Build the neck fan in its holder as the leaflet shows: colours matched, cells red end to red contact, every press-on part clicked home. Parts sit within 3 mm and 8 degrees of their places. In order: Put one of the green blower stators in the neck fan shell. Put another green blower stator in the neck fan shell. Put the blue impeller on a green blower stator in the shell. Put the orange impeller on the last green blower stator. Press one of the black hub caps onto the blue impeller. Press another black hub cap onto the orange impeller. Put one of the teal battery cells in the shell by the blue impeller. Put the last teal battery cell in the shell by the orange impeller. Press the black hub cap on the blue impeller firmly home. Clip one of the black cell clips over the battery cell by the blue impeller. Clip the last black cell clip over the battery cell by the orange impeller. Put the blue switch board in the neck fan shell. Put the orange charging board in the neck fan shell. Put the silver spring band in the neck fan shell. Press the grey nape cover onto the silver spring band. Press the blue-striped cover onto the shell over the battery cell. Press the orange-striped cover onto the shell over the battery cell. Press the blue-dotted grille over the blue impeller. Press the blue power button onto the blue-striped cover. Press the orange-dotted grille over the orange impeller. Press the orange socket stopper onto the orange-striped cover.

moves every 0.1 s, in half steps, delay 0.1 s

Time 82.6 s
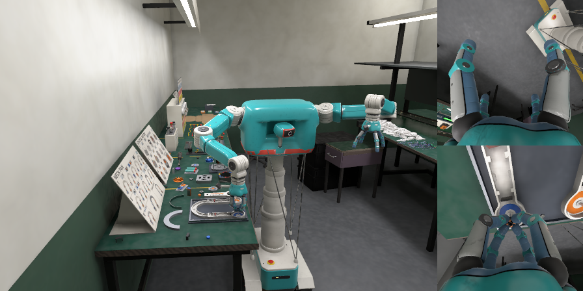C517 R520664550499600500579501562010t500489622i512500622m500513622r489500622e479594609 L682607600501600501400501493126t500573623i573500623m500427623r427500623e727574652

R500510500
R500512500
R500512502
R498510502
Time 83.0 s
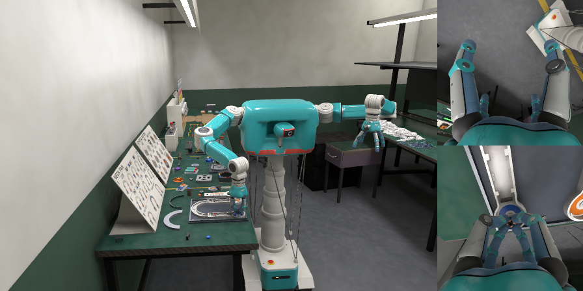C517 R520667550499600500579501562010t500489622i512500622m500513622r489500622e480596609 L682607600501600501400501493126t500573623i573500623m500427623r427500623e727574652

R498510502
R500508500
R500506502
R500504502
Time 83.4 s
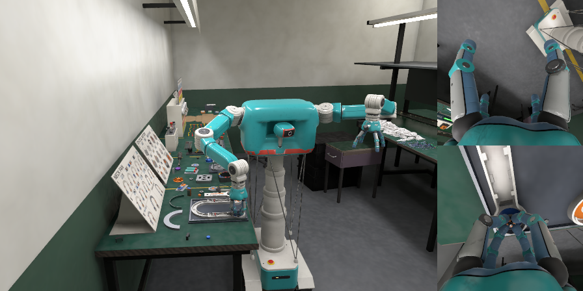C517 R520669550499600500579501562010t500489622i512500622m500513622r489500622e480597609 L682607600501600501400501493126t500573623i573500623m500427623r427500623e727574652

R500502502
R500502502500498500500
hold
hold
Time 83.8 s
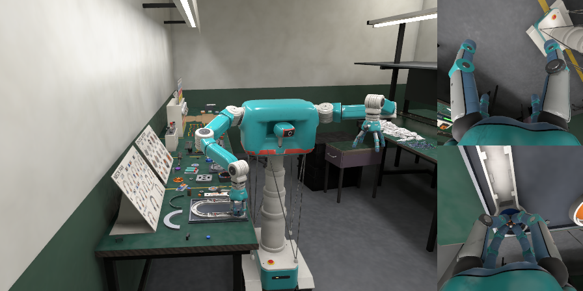C517 R520669550499600499578501562010t500489622i512500622m500513622r489500622e480597609 L682607600501600501400501493126t500573623i573500623m500427623r427500623e727574652

R500508502
R500516502
R500520502i472501479r528501479
R500524502
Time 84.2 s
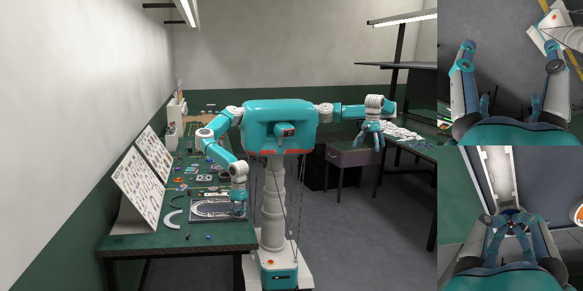C517 R520669550499600499578501562010t500489622i512500622m500513622r489500622e481597609 L682607600501600501400501493126t500573623i573500623m500427623r427500623e727574652

R500526502t500520487i472500480r527500480
R500528502
hold
hold
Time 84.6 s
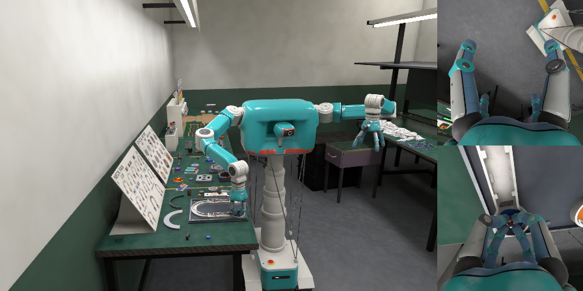C517 R520670550500600499578501562010t500489622i513500622m500512622r489500622e481598609 L683607601501600501400501493126t500573623i573500623m500427623r427500623e727574652

hold
hold
R500520502
R500512502
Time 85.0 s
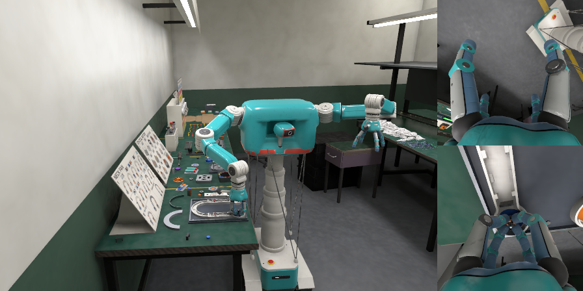C517 R520670550500600499578501562010t500489622i513500622m500512622r489500622e481598609 L683607601501600501400501493126t500573623i573500623m500427623r427500623e727574652

R500506502
R500502502500500502500
R500502502
hold
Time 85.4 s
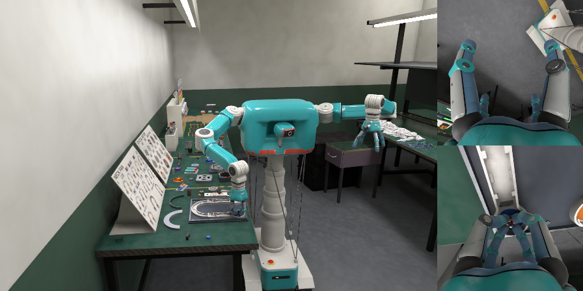C517 R520669550499600499578501562010t500489622i513500622m500513622r489500622e480597609 L682607600501600501400501493126t500573623i573500623m500427623r427500623e727574652

R500502502
hold
Rt500515491i478500486m500478486r522500486
R500500502t500505497i492500496m500492496r508500496
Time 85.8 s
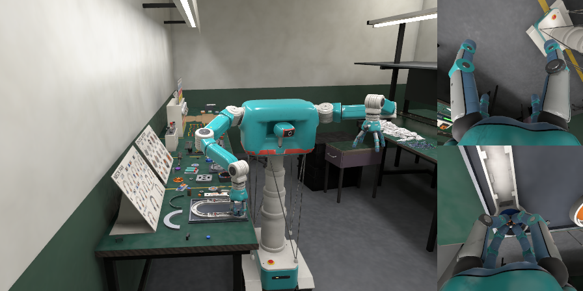C517 R520669550499600499578501562010t500489622i513500622m500513622r489500622e480597609 L682607600501600501400501493126t500573623i573500623m500427623r427500623e727574652

Rt500499500i501500500m500501500r499500500
R500500502t500498500i502500500m500502500r498500500
Rt500497500i503500500m500503500r497500500
R500500502m500502500
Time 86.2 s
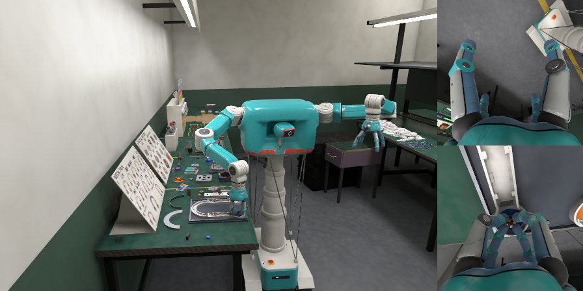C517 R520669550499600499578501562015t500486622i515500623m500514622r487500622e480597609 L682607600501600501400501493126t500573623i573500623m500427623r427500623e727574652

Rr498500500
R500496502i500500499m500502500r498500500
R500492502i499500500m500503501r498500500
R500484502r498500500
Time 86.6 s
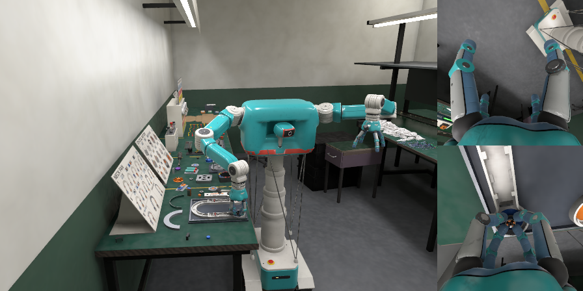C517 R520669550499600499578501562017t500485622i516500622m500516622r485500622e480597609 L682607600501600501400501493126t500573623i573500623m500427623r427500623e727574653

R500474502
R500466502t500499500i501500500m500500501r498500500
R500464500t500498500r498500501
R502468500
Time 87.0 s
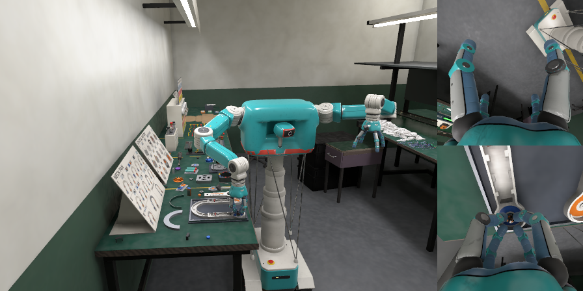C517 R520664550499600499578501562019t500485622i516500622m500517623r484500622e479594609 L682607600501600501400501493126t500573623i573500623m500427623r427500623e727574653

R500474502t500498501i501500501m500501500
R500482502500500498500i501500501m500501500
R500488502
hold
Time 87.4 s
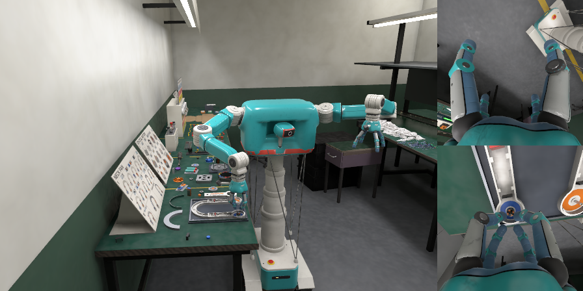C517 R520660550500600499578501562022t500482623i517500623m500518623r483500623e478592609 L682607600501600501400501493126t500573623i573500623m500427623r427500623e727574653

hold
hold
hold
hold
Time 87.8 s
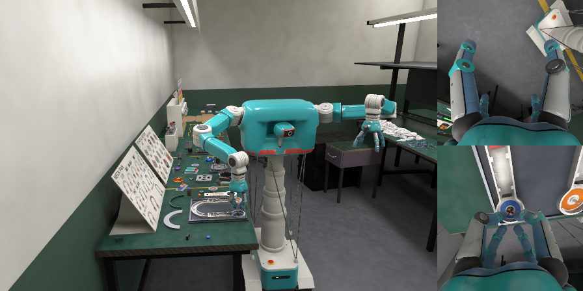C517 R520659550500600499578501562022t500482623i518500623m500518623r483500623e478592609 L682607600501600501400501493126t500573623i573500623m500427623r427500623e727574653

R500476502t500497500i503500500m500503500r497500500
R501456508
R505454535500496500500m500502500
R508466565502490500500
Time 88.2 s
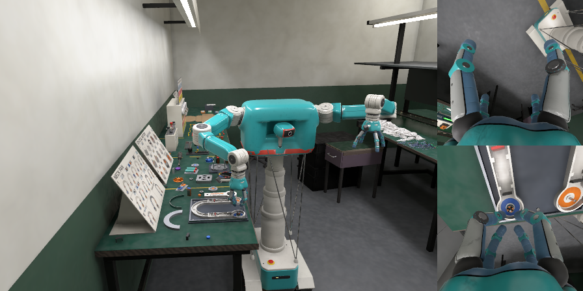C517 R521653553500600499578501563027t500479623i520500623m500520623r480500623e476589610 L683607600501600501400501493126t500573623i573500623m500427623r427500623e727574653

R512478588502486500500
R515490596500486500500
R515498598500486500500
R515498594502484500500
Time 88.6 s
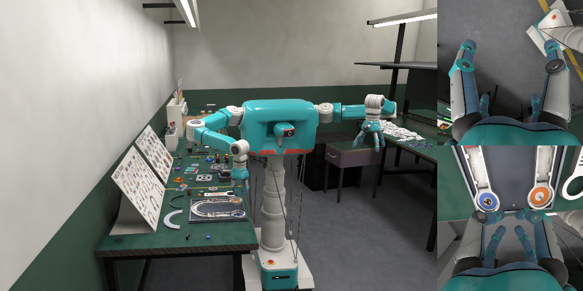C517 R524650572500600499571501571028t500479623i520500623m500520623r480500623e466586617 L682607600501600501400501493126t500573623i573500623m500427623r427500623e727574652

R511498577502488500500
R509498557502492500500
R505498535502494500500
R502498518
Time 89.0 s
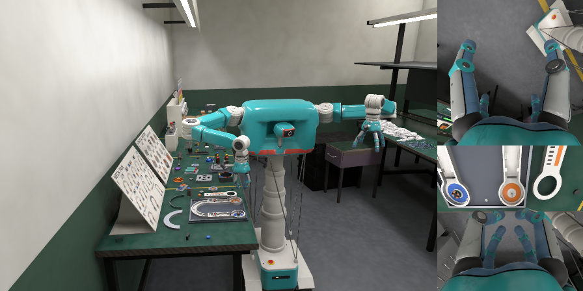C517 R526650584499600500565500576028t500479623i520500623m500520623r480500623e463586620 L682607600501600501400501493126t500573623i573500623m500427623r427500623e727574652

hold
hold
hold
hold
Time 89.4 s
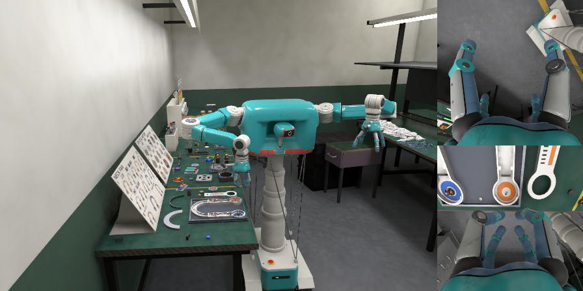C517 R526650585499600500565500576028t500479623i520500623m500520623r480500623e463586620 L682607600501600501400501493126t500573623i573500623m500427623r427500623e727574653

B499500500
B492500500
B480500499
B466500498
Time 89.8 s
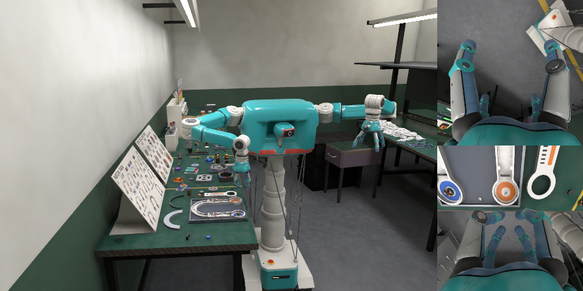C517 R526651587499600501565500576028t500479623i520500623m500520623r480500623e462586624 L682607602501600501400501493126t500573623i573500623m500427623r427500623e727574657

B455500497
B446500496
B441500495
R500498502 B440501494
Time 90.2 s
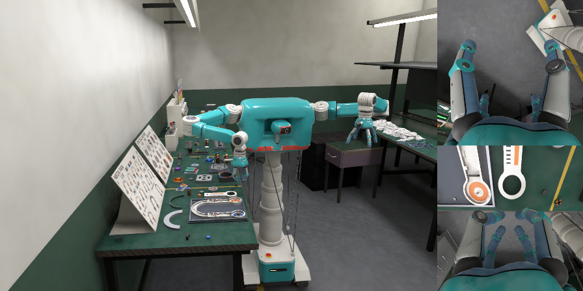C517 R524650608499600501565500576028t500479623i520500623m500520623r480500623e461586647 L681607622501600501400501494126t500573623i573500623m500427623r427500623e725574678

B444500495
B452500497
B463500497
B476500497
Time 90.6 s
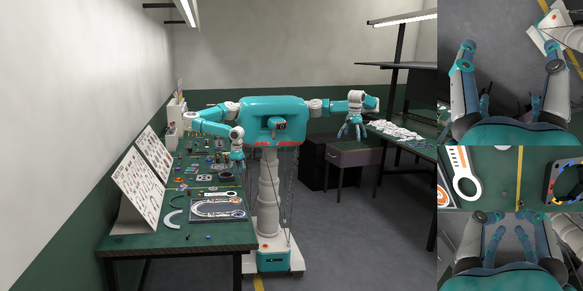C517 R522650631499600500566500575028t500479623i520500623m500520623r480500623e459586668 L679607644501600501400501495126t500573623i573500623m500427623r427500623e724574697

hold
hold
hold
hold
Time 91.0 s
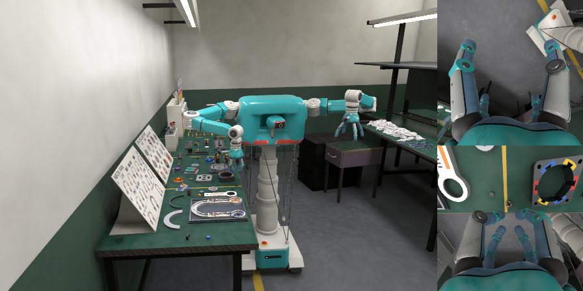C517 R521651635499600501566500575028t500479623i520500623m500520623r480500623e459586671 L678607647501600501400501495126t500573623i573500623m500427623r427500623e723574699

hold
hold
hold
hold
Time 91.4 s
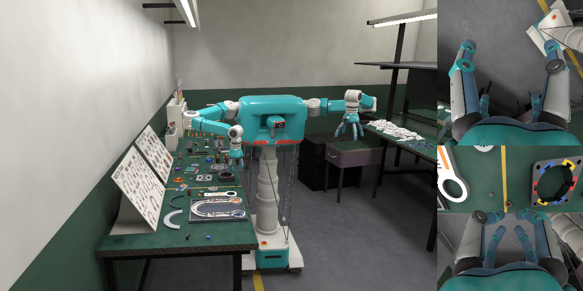C517 R521650635499600500566500575028t500479623i520500623m500520623r480500623e459586671 L678607647501600501400501495126t500573623i573500623m500427623r427500623e723574699

hold
hold
R502508500500496500500 B500500500
R502520498500494500500
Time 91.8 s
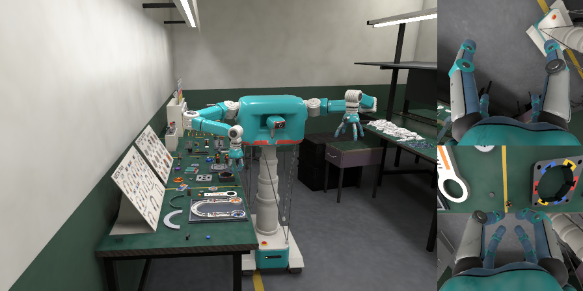C517 R521650635499600500566500575028t500479623i520500623m500520623r480500623e459586671 L678607647501600501400501495126t500573623i573500623m500427623r427500623e723574699

R502534498500492500500
R502540496498492500500
R502536498
R500526500
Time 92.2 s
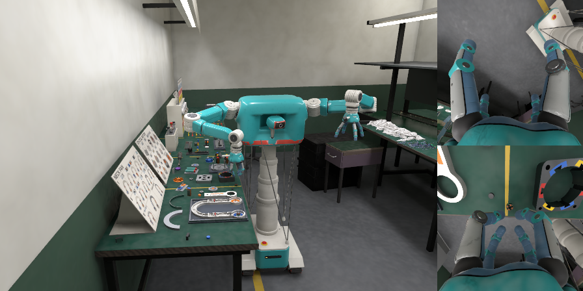C517 R522658634500600500562500578028t500479623i520500623m500520623r480500623e460591670 L678607647501600501400501495126t500573623i573500623m500427623r427500623e723574699

R500516500
R500510502
hold
R500500502
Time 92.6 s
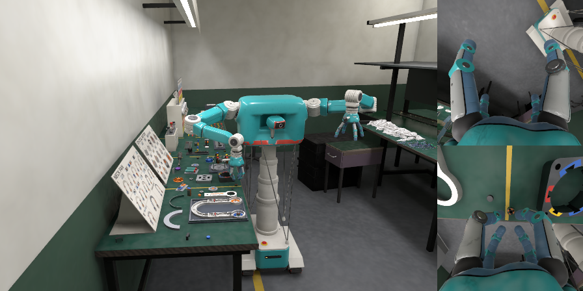C517 R522662634500600500562500578028t500479623i520500623m500520623r480500623e460592670 L678607647501600501400501495126t500573623i573500623m500427623r427500623e723574699

hold
hold
hold
R500506502
